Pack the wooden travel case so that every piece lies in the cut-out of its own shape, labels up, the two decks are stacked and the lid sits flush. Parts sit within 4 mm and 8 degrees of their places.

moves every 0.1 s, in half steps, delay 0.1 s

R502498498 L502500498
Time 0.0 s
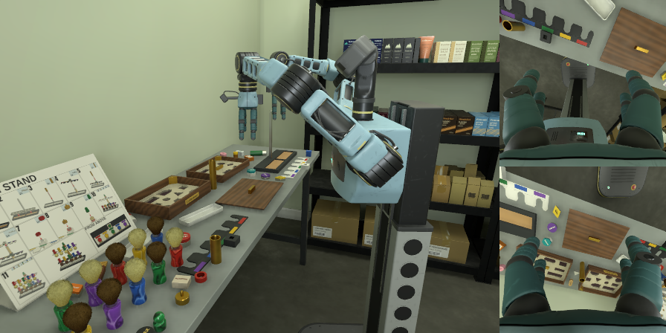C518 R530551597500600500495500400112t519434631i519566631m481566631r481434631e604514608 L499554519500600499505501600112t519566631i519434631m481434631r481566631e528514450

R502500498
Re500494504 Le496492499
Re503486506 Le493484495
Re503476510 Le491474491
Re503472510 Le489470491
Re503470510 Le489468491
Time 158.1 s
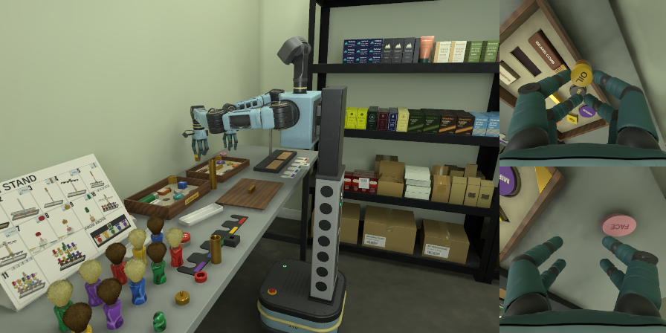C518 R470617722500600500462500592052t519466631i519534631m481534631r481466631e542549746 L434612666500600500445500584023t518518631i519479631m481493627r481509627e466558596

hold
hold
R490502513
R475506529
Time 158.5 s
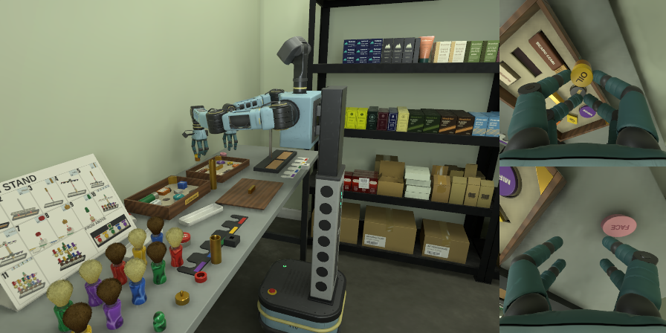C518 R470617722500600500462500592052t519466631i519534631m481534631r481466631e542549746 L434612666500600500445500583023t518518631i519479631m481493627r481509627e466558596

R456514552
R444518567
R446522565
R456524554
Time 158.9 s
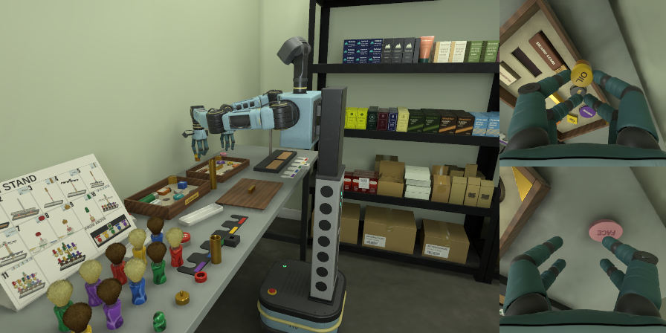C518 R463620730500600499462501592052t519466631i519534631m481534631r481466631e537551743 L434612666500600500445500583023t518518631i519479631m481493627r481509627e466558596

R474518531
R488510516
R497502504
hold
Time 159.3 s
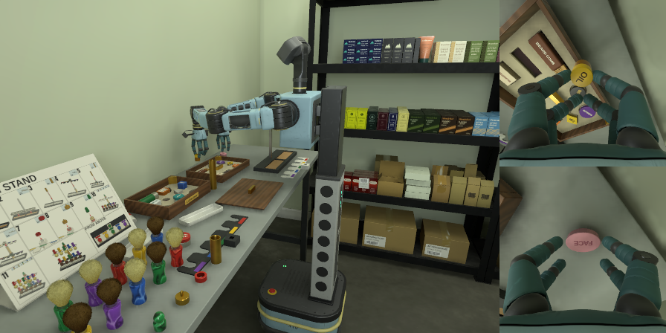C518 R458622736500600499462501592052t519466631i519534631m481534631r481466631e534552741 L434612666500600500445500583023t518518631i519479631m481493627r481509627e466558596

hold
hold
R501506496 L506498499500496500500
R501516494 L510496501500488500500
R501524492 L517492504500480500500
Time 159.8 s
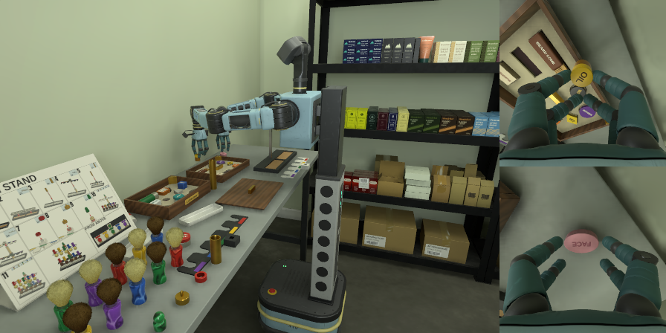C518 R458623736500600500462500592052t519466631i519534631m481534631r481466631e534553741 L434612666500600500443500582023t518518631i519479631m481493627r481509627e466558596

R501528492 L523490507500472500500
R501528492 L527488509500464500500
R501526496t500505500i500495500m500495500r500505500 L529488510500460500500
R501520496 L529488510500462500500t500492498i500516494
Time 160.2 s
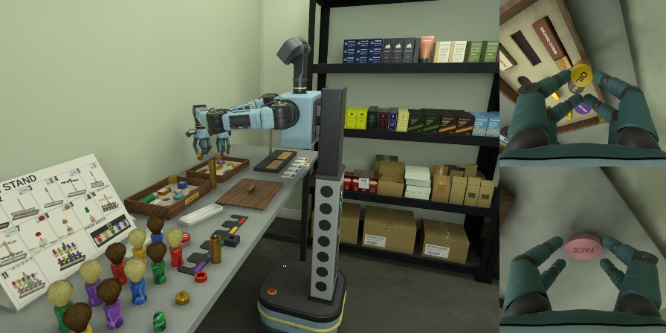C518 R458627735500600500462500592052t519466631i519534631m481534631r481466631e533554740 L437611667500600500432500574023t518518631i519479631m481493627r481509627e466558596

R502514498t500505500 L527488509500466500500
R502508498t500505500i500495500m500495500r500505500 L523490507500472500500
Rt500505500i500495500m500495500r500505500 L517492504500478500500
Rt500505500 Li500514495r500500501
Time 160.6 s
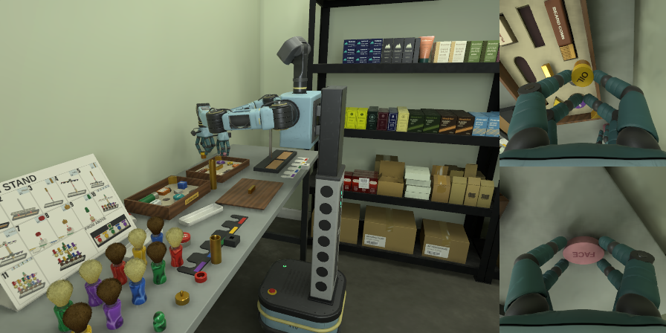C518 R458630735500600499462500592040t519472631i519529631m481529631r481471631e533556740 L441610669500600500420500560023t518519631i519480630m481493627r481509627e466557597

Rt500505500i500495500m500495500r500505500 L508496499
Rt500501500i500499500m500501500r500504500 Li500513496m500499501r500501501
R502496498t500502499i500497499m500497499r500503499 L504498498t500492498
R502480498t500506498i500491498m500490498r500508498 Lt500493498i500512496m500498501r500502500
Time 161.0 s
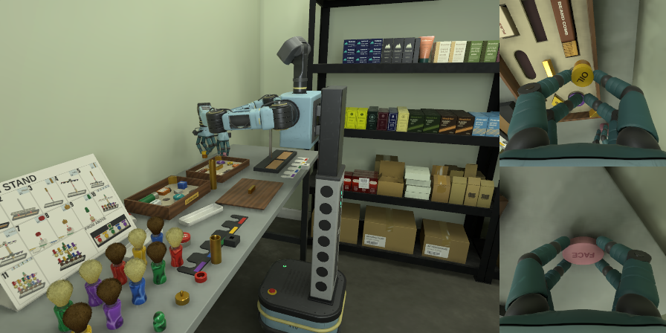C518 R458630735500600500462500592035t519475631i519526631m481527631r481475631e533556740 L442609670500600500418500557024t518519631i519480631m481492627r481509628e466557597

R502458498t500510497i500484496m500483496r500514496 Li500511497m500497501r500503501
R505424495t500511497i500483495m500482495r500516495 Lt500494498i500510497m500497501r500504501
R511396493502504500500m500484495
R530380482502514500500 Lt500493498i500511496m500499500r500501500
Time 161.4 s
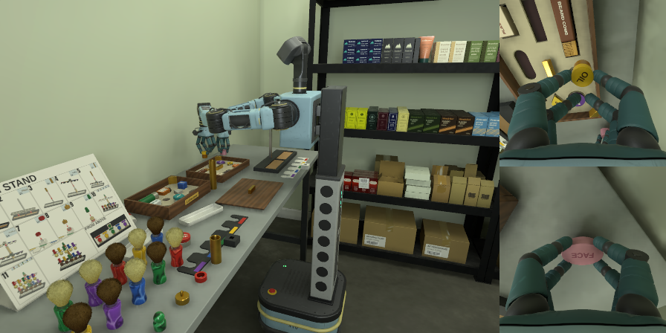C518 R458621735499600500462500593026t519479630i519521630m481524631r481475631e534552741 L442609670500600500418500557024t518519631i519479631m481490628r481512628e466557597

R553378471500524500500i500488496 Lt500491498i500514496m500503499r500497499
R572382461500534498500 Lt500490497i500516495m500505498r500494498
R585386455500540498500e564450530 Lt500489497i500517494m500506498
R591388451500544498500e566450526 Lt500491497i500515495m500502499r500498499
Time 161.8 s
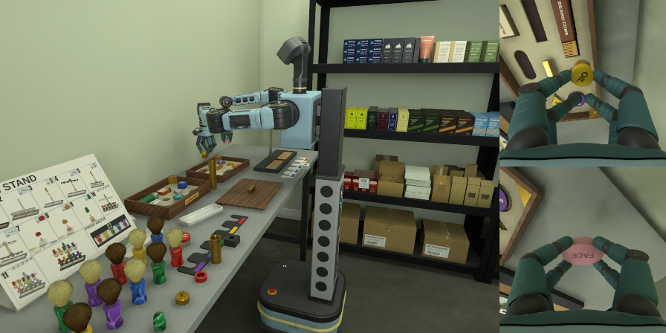C518 R465605731499600500474500596025t519480630i519521630m481524631r481475631e540546745 L442609670500600500418500557023t518519631i519480631m481492627r481509627e466557597

R593390450500544498500 Lt500493498i500512496m500498501r500502501
R592390448498544498500 Lt500495498i500509497m500494502r500506502
R592392448498544498500 Lt500496499i500507498m500493503r500507503
R592390448498546498500 Lt500496499i500506498m500493502r500507502
